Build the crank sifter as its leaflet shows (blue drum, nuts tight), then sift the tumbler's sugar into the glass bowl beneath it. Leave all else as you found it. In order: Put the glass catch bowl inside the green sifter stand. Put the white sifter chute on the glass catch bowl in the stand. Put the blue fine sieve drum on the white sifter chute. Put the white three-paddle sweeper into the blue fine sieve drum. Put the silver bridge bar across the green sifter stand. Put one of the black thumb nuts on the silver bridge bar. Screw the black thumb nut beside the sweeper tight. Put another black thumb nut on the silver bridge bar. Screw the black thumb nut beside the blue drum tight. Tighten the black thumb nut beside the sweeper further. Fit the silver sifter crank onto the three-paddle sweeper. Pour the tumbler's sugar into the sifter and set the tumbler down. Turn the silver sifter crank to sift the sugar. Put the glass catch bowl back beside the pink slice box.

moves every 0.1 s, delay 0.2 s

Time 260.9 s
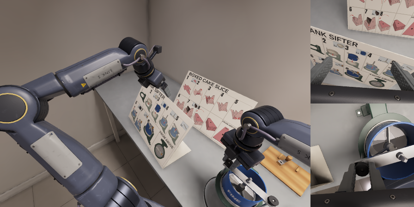C541 R567626312500600500522500403023e593544241 L504593380535587536571500430110e425554308 E535542

R499500498500548500500
R499500498500530500500
R499500498500511500500
hold
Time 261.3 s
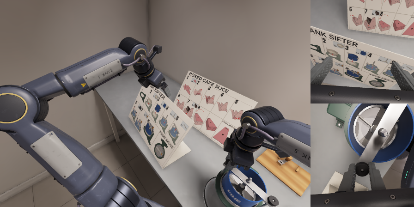C541 R567626312500600500453500412023e589542240 L504593380535587536571500430110e425554308 E535542

hold
R499500498500493501511
R499500498500485501500
R499500498500469500500
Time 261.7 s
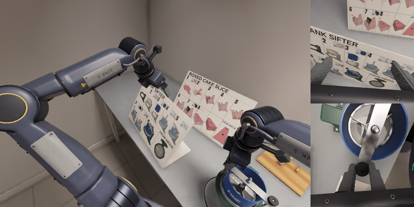C541 R567626311500600500449500414023e589542240 L504593380535587536571500430110e425554308 E535542

R499500498500455500500e512506504
R499500498500449500500
R500500499500446500500
R500499499500447500500
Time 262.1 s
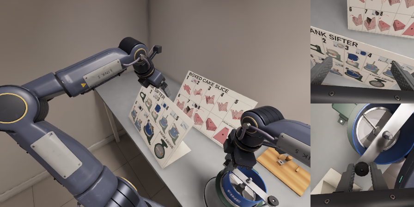C541 R567626311500600500497500400034e593544241 L505593380535587536571500429110e425554308 E535542

R500499499500449500500
R500499499501449500500
R500500499501449500500
R500500498500448500500
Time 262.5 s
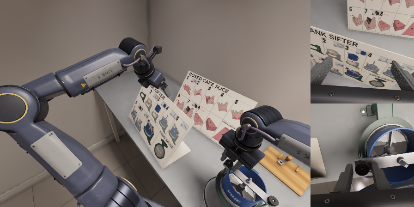C541 R567626312500600499569500427034e598547242 L504593380535587536571500430110e425554308 E535542

R500500498500448500500
R501499499500448500500
R500499499500449500500e515513506
R500500499500449501500
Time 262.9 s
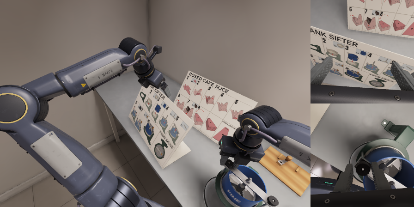C541 R567626311500600500600500497034e603551244 L504593380535587536571500429110e425554308 E535542

R501500498500449500500
R500500499500448500500
R499499499500448500500
R500499499500448500500
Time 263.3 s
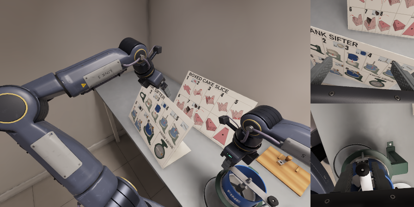C541 R567626311500600500574500568034e609557246 L504593380535587536571500429110e425554308 E535542

R501500498500449500500
R500500498500449500500
R500500499500448500500e513520509
R500500499500449500500
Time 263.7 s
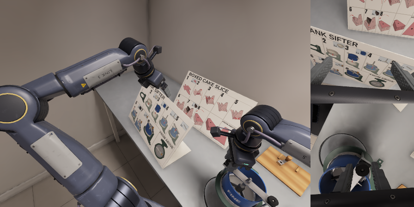C541 R567626311500600500504500600034e614563249 L504593380535587536571500429110e425554308 E535542

R500500499500449500500
R500499498500448500500
R500499498500448500500
R500500499500449500500e508521511
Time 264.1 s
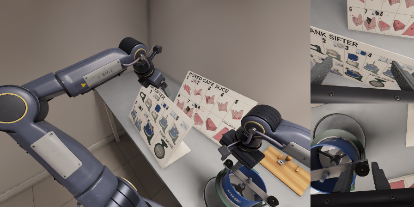C541 R567626312500600500433500574034e619571253 L504593380535587536571500429110e425554308 E535542

R500500499500448500466
R500500499500449500500
R499499499500452500500
R500499499500469500500
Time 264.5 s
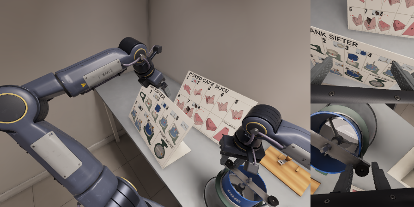C541 R567626311500600500400500506034e622579257 L504593380535587536571500430110e425554308 E535542

R500500498
hold
hold
hold
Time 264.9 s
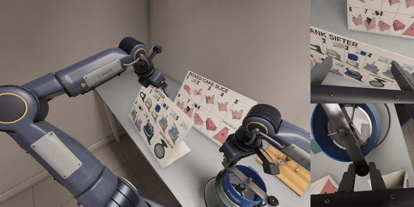C541 R567626311500600500405500470024e622582258 L504593380535587536571500430110e425554308 E535542

hold
R499500498500522500500e498494498
R499500498500545500500
R499500498500553500500
R499500498500553500500
R499500498500554500500e492482493
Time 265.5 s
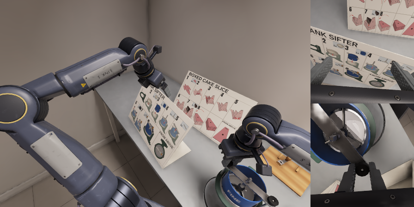C541 R567626312500600500401500511024e621577255 L504593379535587536571500429110e425554308 E535542

R499500498499553500500
R499500498499553500500
R499500498500554500500
R499500498500553500500
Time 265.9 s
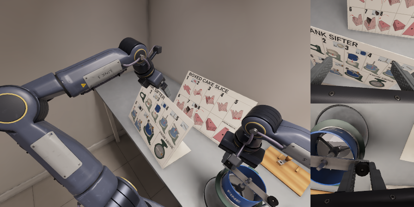C541 R567626312500600500439500579024e617569251 L504593380535587536571500430110e425554308 E535542

R499500498500554500500
R499500498499552500500e489486495
R499500498499553500500
R499500498500553500500
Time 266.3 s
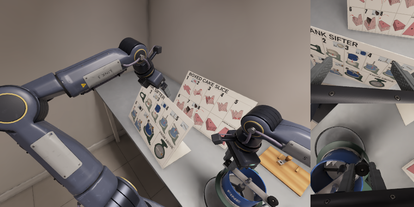C541 R567626312500600500514500599024e612561248 L504593380535587536571500430110e425554308 E535542

R499500498500554500500
R499500498500553500500
R499500498500553500500
R499500498500553500500
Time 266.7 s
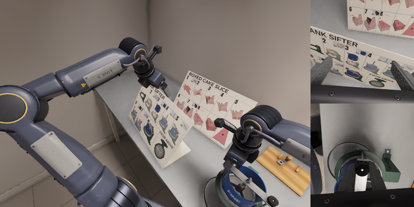C541 R567626312500600500581500559024e606554245 L504593380535587536571500430110e425554308 E535542

R499500498500553500500
R499500498500553500500
R499500498500553500500
R499500498500553500500
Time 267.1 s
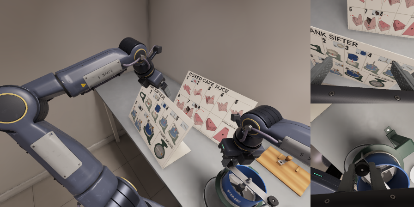C541 R567626312500600500599500484024e600549243 L504593380535587536571500430110e425554308 E535542

R499500498500553500500e492494498
R499500498500553500500
R499500498500552500500
R499500498500554500500
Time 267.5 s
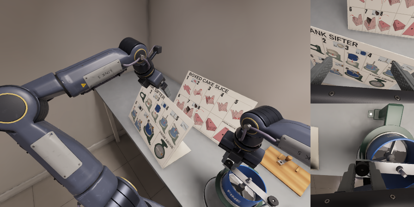C541 R567626312500600500557500418024e596546242 L504593380535587536571500430110e425554308 E535542

R499500498500553501500
R499500498500553501500
R499500498500551500500
R501499498500482500500
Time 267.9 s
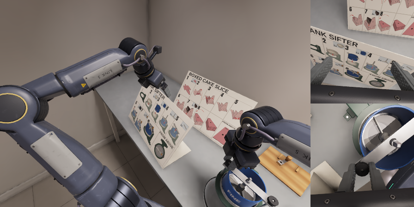C541 R567626312499600500483500402025e591543241 L504593380535587536571500430110e425554308 E535542

R501499498
hold
hold
hold
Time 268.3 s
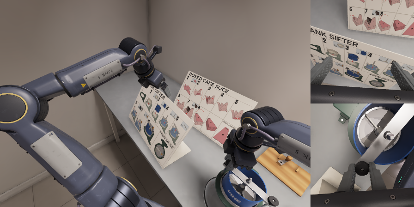C541 R567626312499600500488500401025e592544241 L504593380535587536571500430110e425554308 E535542

R501499498500509500500
R501499498500519499500
R501499498500523499500
R500499498500524500500
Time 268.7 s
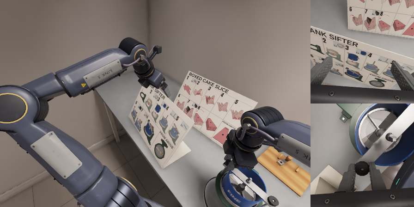C541 R567626312499600500479500402025e591543241 L504593380535587536571500430110e425554308 E535542

R500499498500524501500
R500499498500522500500
R500499498499514500500
hold
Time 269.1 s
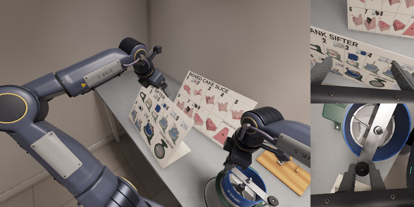C541 R567626312500600500448500415023e589542240 L504593380535587536571500430110e425554308 E535542

R500499499500502500500
hold
hold
R500499498500501500511
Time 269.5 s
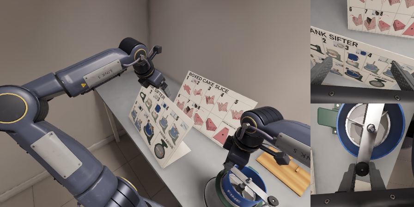C541 R567626312500600500441500419023e589542241 L504593380535587536571500430110e425554308 E535542

R501498498500497500500
R502492496500479499500
R504485493500459500500
R505483492500450500500
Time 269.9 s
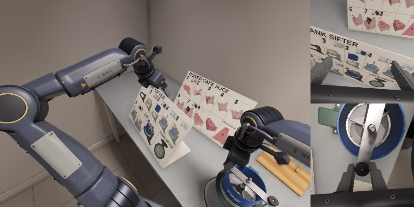C541 R567625311501600500452500412034e590542240 L504593380535587535571500430110e425554308 E535542

R506484491500448500500
R509489487500446500500
R512495483500447500500
R514498481500447500500
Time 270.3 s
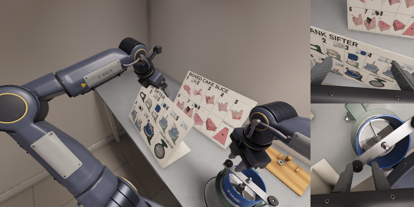C541 R570619307500600500527500404034e593542234 L504593380535587535571500430110e425554308 E535542

R514498481500447500500
R513498481500447500500
R513499481500447500500
R514500481500447500500e502501480
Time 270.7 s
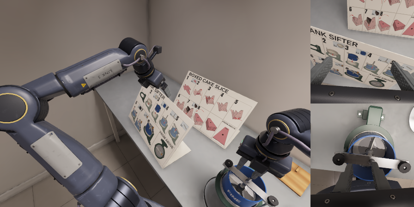C541 R576618300500600500587500451034e594542225 L504593380535587535571500429110e425554309 E535542

R514500481500447501500
R513500481500447500500
R513501481500447500500
R513502481500447500500
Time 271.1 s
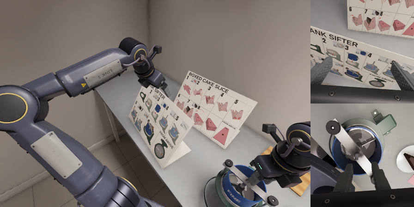C541 R582618292500600501596500528034e593542216 L504593380535587535571500429110e425554309 E535542

R513502482500447500500
R510505486500447500500
R506509490500447500500
R504511492500447500500
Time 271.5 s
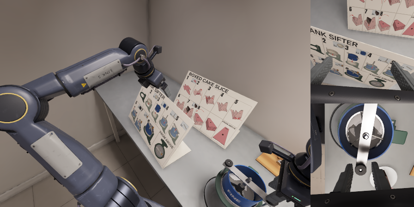C541 R588620285500600500546500589034e589540210 L505593380535587535571500429110e425554309 E535542

R504511493500446500500
R503508495500446500500e509504499
R501505498500448500500
R500504498500447500500
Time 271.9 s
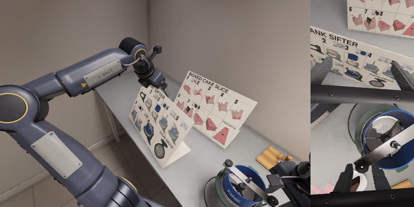C541 R589624283500600500469500595034e591541209 L505593380535587536571500429110e425554309 E535542

R499504499500451500466
R499502499500470500500
R500501499500488500500
hold
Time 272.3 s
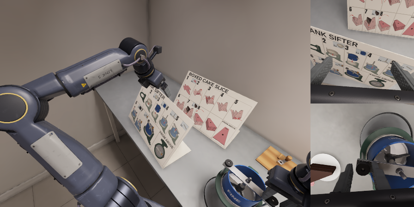C541 R589626283500600499418500557034e595543209 L505593380535587536571500430110e425554309 E535542

hold
hold
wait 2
R501499498500522500500
R501499498500544499500
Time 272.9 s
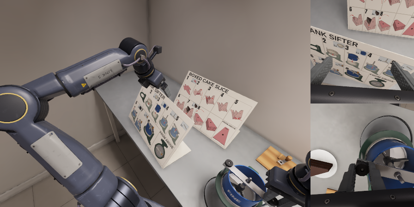C541 R589626283500600499417500555023e596544209 L505593380535587536571500430110e425554309 E535542

R501499498500552499500
R501499498500552499500
R501499498500553499500
R501499498500553500500
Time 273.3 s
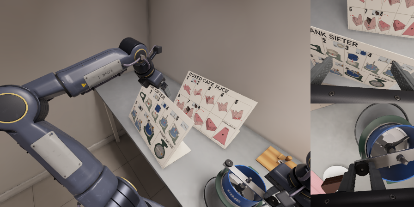C541 R589626283499600500471500596023e592542209 L505593380535587536571500430110e425554309 E535542

R501499498500553500500
R501499498499552500500
R501499499499553500500
R501499499499553499500
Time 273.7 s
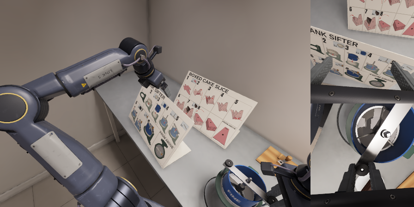C541 R589626283499600500546500589023e589540209 L505593380535587536571500430110e425554309 E535542

R501499499500552499500
R501499499500552500500
R501499499500552500500
R501499499500552500500
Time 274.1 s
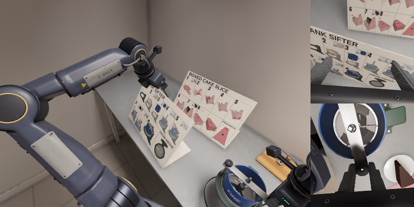C541 R589626283499600500595500531023e588540209 L505593380535587536571500430110e425554309 E535542

R501499499500552500500
R501499499500550500500
R501499499500539500500
R501499499500525500500
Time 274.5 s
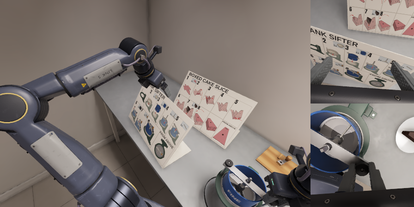C541 R589626283500600501590500456023e587539209 L505593380535587536571500430110e425554309 E535542

R502499499500519500500
R502499499500518500500
R502499499500518500500
R502499499500518500500
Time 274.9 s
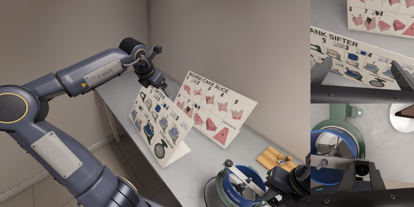C541 R589626283500600501572500430023e586539210 L505593380535587536571500430110e425554309 E535542

R502499499500518500500
R502499499500518500500
R502499499500517500500
R502499499500517500500
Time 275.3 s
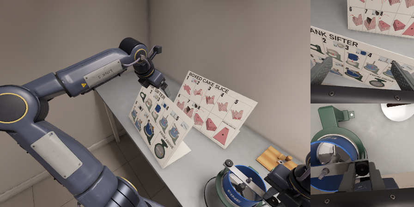C541 R589626283500600500551500414023e586539210 L505593380535587536571500430110e425554309 E535542

R502499499500518500500
R502499499500518500500
R502499499500518499500
R502499499500518499500
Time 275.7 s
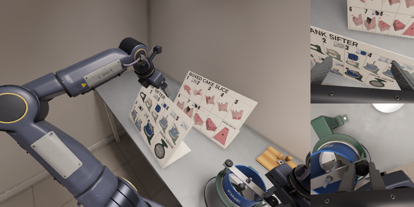C541 R589626283500600500528500404023e586539210 L505593380535587536571500430110e425554309 E535542

R502499498500518500500
R502499498500518500500
R502499498500519499500
R500500498500496500500
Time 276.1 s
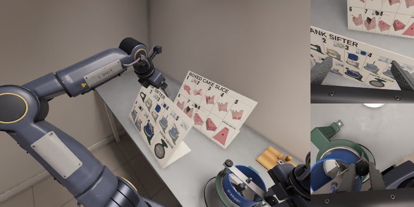C541 R589626283500600500504500400023e586539210 L505593380535587536571500430110e425554309 E535542

hold
hold
hold
hold
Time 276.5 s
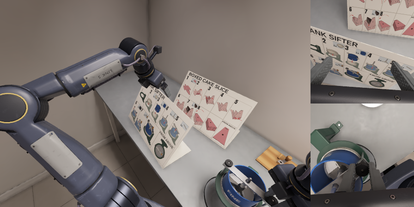C541 R589626283500600500506500400023e586539210 L505593380535587536571500429110e425554309 E535542

R499500498500509500500
R499500498500518500500
R499500498500523500500
R500500499500525500500
R501500498500525500500
